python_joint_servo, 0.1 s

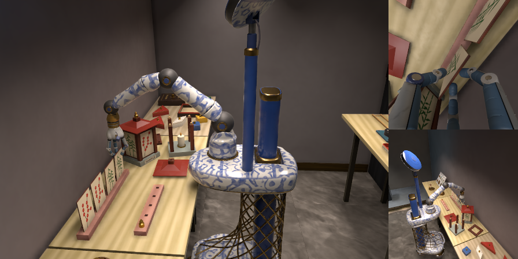R joints 0 43 2 79 -1 58 2, 612 15 167, 0 1 -100, 100 0 0, 30, tips 0 -23 147, 19 11 146, -20 11 147. Torso joints 577. Base. Camera 6 1474 920, 12 -91 -39, -99 -12 -3
arm.servo_j([-0.003, 0.755, 0.034, 1.372, -0.019, 1.013, 0.040])
arm.gripper.move(0.030)
arm.move_thumb(0.000, -0.023, 0.147)
arm.move_index(0.019, 0.011, 0.146)
arm.move_middle(-0.020, 0.011, 0.147)
torso.move(0.577)
base.move(0.000, 0.000, 0.000)

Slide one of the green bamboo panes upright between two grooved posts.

arm.servo_j([-0.003, 0.763, 0.034, 1.379, -0.020, 0.995, 0.039])
arm.move_index(0.019, 0.012, 0.146)
arm.move_middle(-0.020, 0.011, 0.146)
